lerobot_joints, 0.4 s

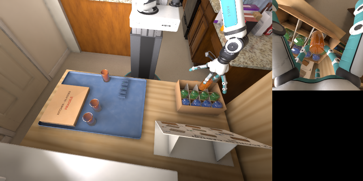R joints -49 45 94 0 41 -19, 435 434 964, 0 0 -100, 37 93 0, 158, tips 0 -118 127, 111 -36 129, 16 25 153, -69 95 129, -31 -11 153. Torso joints 806. Base. Camera 986 47 1552, -56 -6 -83, -14 99 2
{"j1.pos": -49.0, "j2.pos": 44.7, "j3.pos": 94.3, "j4.pos": 0.2, "j5.pos": 40.8, "j6.pos": -19.2, "grip.pos": 100, "thumb_x.pos": 0.0, "thumb_y.pos": -118.4, "thumb_z.pos": 126.9, "index_x.pos": 111.5, "index_y.pos": -36.0, "index_z.pos": 129.5, "middle_x.pos": 15.8, "middle_y.pos": 24.8, "middle_z.pos": 153.4, "ring_x.pos": -69.0, "ring_y.pos": 94.7, "ring_z.pos": 129.3, "little_x.pos": -31.2, "little_y.pos": -11.1, "little_z.pos": 153.2, "t1.pos": 805.8, "forward.pos": 0.0, "left.pos": 0.0, "turn_left.pos": 0.0}

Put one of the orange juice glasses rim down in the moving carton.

{"j1.pos": -49.0, "j2.pos": 44.6, "j3.pos": 94.4, "j4.pos": 0.2, "j5.pos": 40.8, "j6.pos": -19.7, "grip.pos": 99, "thumb_x.pos": 0.0, "thumb_y.pos": -118.5, "thumb_z.pos": 126.8, "index_x.pos": 111.4, "index_y.pos": -36.0, "index_z.pos": 129.5, "middle_x.pos": 11.7, "middle_y.pos": 21.1, "middle_z.pos": 151.9, "ring_x.pos": -69.4, "ring_y.pos": 95.1, "ring_z.pos": 128.8, "little_x.pos": -26.5, "little_y.pos": -8.2, "little_z.pos": 151.9, "t1.pos": 805.8, "forward.pos": 0.0, "left.pos": 0.0, "turn_left.pos": 0.0}
